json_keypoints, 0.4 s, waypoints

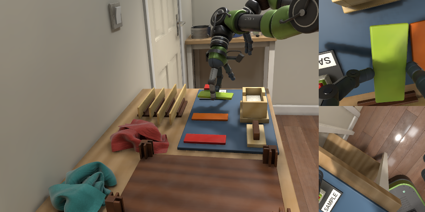R 633 -217 137, 24 2 -97, -47 -87 -13, 126, tips 0 -75 146, 12 74 147, -12 74 147. L 547 89 73, -4 2 -100, -10 99 2, 91, tips 0 54 147, 12 -106 126, -12 -3 143. Base. Camera 81 967 427, 60 -71 -37, -78 -62 -9
{"right": {"points": [604.2, -219.8, 253.8, 666.6, -153.4, 146.9, 598.5, -281.2, 127.5], "thumb": [0.0, -74.8, 145.6], "index": [11.5, 73.6, 146.7], "middle": [-11.5, 73.6, 146.7]}, "left": {"points": [551.1, 86.2, 192.6, 541.1, 144.1, 74.1, 552.1, 33.3, 71.3], "thumb": [0.0, 53.8, 147.2], "index": [11.5, -106.3, 125.6], "middle": [-11.5, -2.9, 143.0]}, "base": [0.0, 0.0, 0.000]}

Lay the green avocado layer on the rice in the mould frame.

{"right": {"points": [604.0, -219.6, 253.8, 666.6, -153.3, 146.9, 598.5, -281.1, 127.6]}, "left": {"points": [496.5, 83.5, 227.3, 511.5, 132.8, 108.7, 474.3, 43.8, 106.2], "thumb": [0.0, 48.7, 147.7], "index": [11.5, -105.7, 126.2], "middle": [-11.5, 2.5, 140.2]}, "base": [-0.3, 0.2, 0.000]}
